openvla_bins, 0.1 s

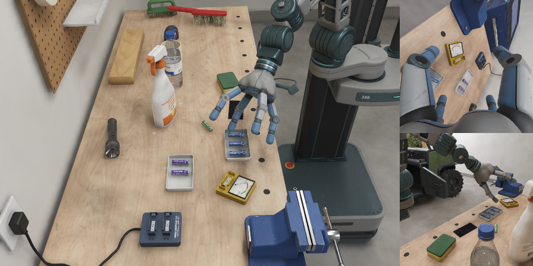R 116 -16 1032, -36 93 -6, -89 -37 -26, 155, tips 0 -87 157, 86 0 158, 0 87 158, -87 0 158. Camera 826, -3 -74 -67

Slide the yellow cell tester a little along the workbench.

124 145 119 129 121 128 247 128 128 128 128 128 128 128 128 128 128 128 128
